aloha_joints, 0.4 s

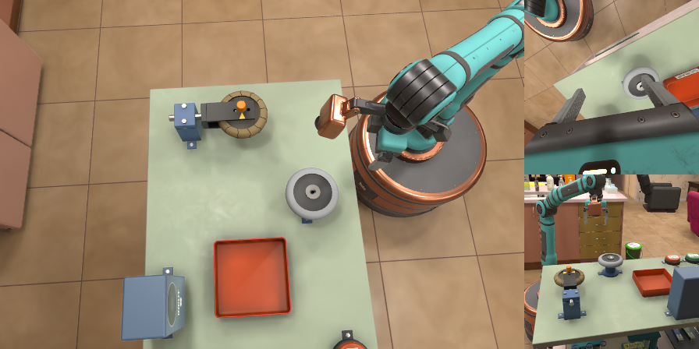R joints -49 1 69 -1 110 48, 430 414 1241, 1 0 -100, 0 100 0, 101. Camera 633 750 1996, 4 -28 -96, -99 -17 0
[-0.847, 0.011, 1.203, -0.013, 1.916, 0.843, 0.92]

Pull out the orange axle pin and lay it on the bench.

[-0.813, -0.019, 1.284, -0.203, 1.695, 0.787, 0.75]
